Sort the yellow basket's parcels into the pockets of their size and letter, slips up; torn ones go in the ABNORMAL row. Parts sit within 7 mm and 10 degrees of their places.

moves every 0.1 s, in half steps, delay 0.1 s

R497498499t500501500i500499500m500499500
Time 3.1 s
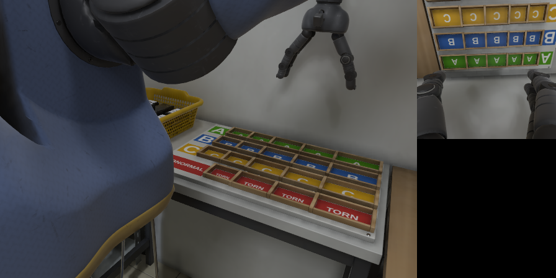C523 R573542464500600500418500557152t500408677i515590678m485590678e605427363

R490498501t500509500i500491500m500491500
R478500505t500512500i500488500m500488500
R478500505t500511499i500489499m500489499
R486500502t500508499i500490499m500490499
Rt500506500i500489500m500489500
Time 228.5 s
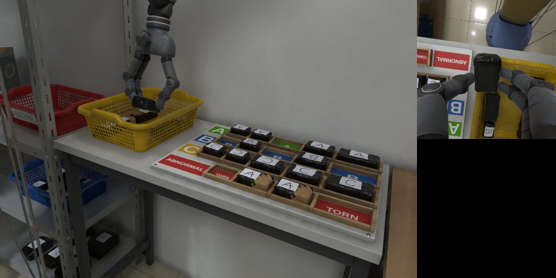C523 R465562458488596475410500543045t500466677i515534678m485534678e548424424

R540504454466504517500e508506485
R541508451464504518500
R539510452464506518500
R538514454466506517500
R537520457465504515500
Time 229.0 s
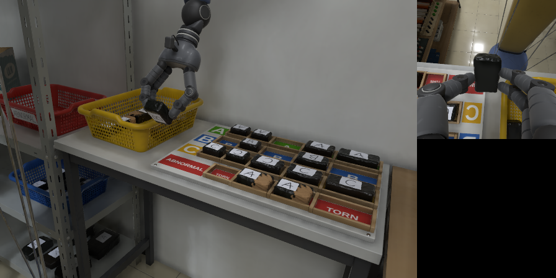C523 R476564445472581448412499547045t500466677i515534678m485534678e550426419

R532532461466502517500
R523548472466502517500
R514564483467502517500e454574581
R504568492471500513500e441570594
R499562498478498511500e436552598
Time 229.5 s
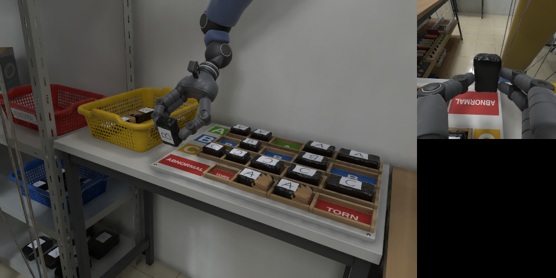C523 R482575437459556428413499550045t500466677i515534678m485534678e544439430

R498548501489498506500e451536572
R497534499
R499516496499500498500
hold
R498498501
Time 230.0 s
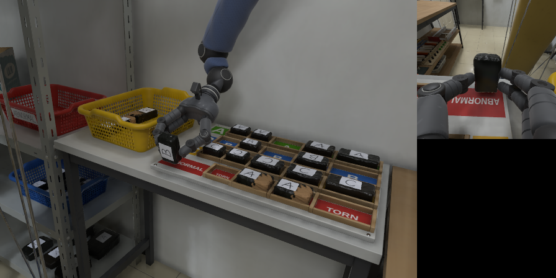C523 R482585436457548424413500549045t500466677i515534678m485534678e535449443

hold
hold
R498500501502498499500
R498504501
R498508501t500503499
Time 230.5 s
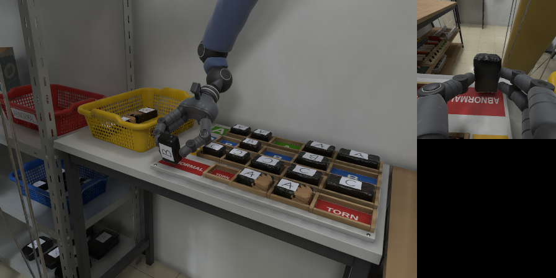C523 R483585437458549424413500549045t500466677i515534678m485534678e535449444

R498508501i500499500
R498508501
R497506499
R497506499i500498500
R497498499
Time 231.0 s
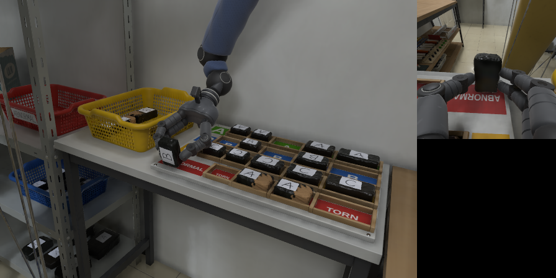C523 R483588437458549424413500549045t500466676i515534678m485534678e534451444

hold
hold
hold
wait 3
R499498504
R502502508
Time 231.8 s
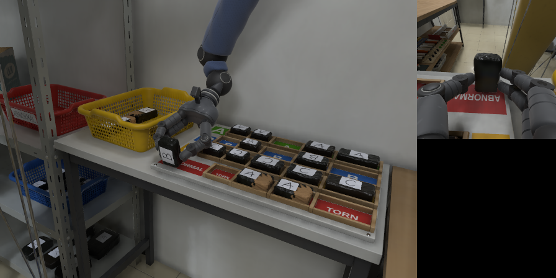C523 R483588437458549424413500549045t500466676i515534678m485534678e534451444

R503504510
R503506510
R502504508
R502504506t500502500m500498500
Rt500501500i500499500m500499500
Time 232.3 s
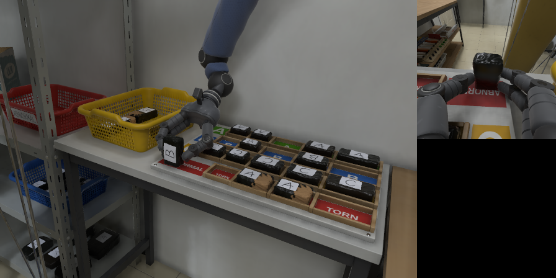C523 R484589440458549424413500549045t500466676i515534678m485534678e532452446

Rt500499500i500501500m500501500
Rt500498500i500502500m500502500
Rt500497500i500504500m500504500
Rt500496500i500504500m500504500
Rm500502500
Rt500497500i500501500m500501500
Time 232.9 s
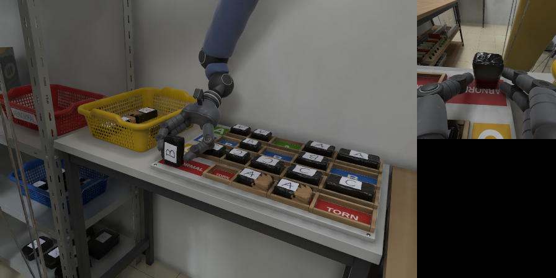C523 R484590440458549424413500549053t500462676i515538678m485538678e532452447

hold
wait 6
R499496496505500496500t500495500i500505500m500505500
R499494496512500492500
R496492495520500490500
R494490494527500485500
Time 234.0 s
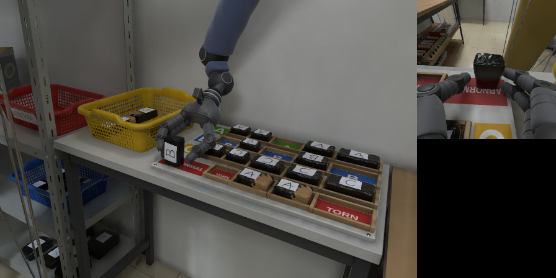C523 R485590439459553426413500548062t500457676i515542678m485541678e535450443

R494490494532500482500
R494488495534502481500e556478397
R494490494534502483500e550486394
R493490492536500482500e545494391
R494490494536500480500e538500394
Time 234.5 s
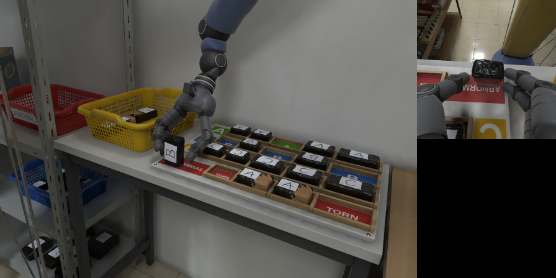C523 R484588438469576444413500549065t500455676i515543678m485543678e548442421

R494490494534502481500e531504400
R494492494534502483500e526514395
R491492492534500483500e521514401
R493494490536500480500e516508411
R493494492536500480500
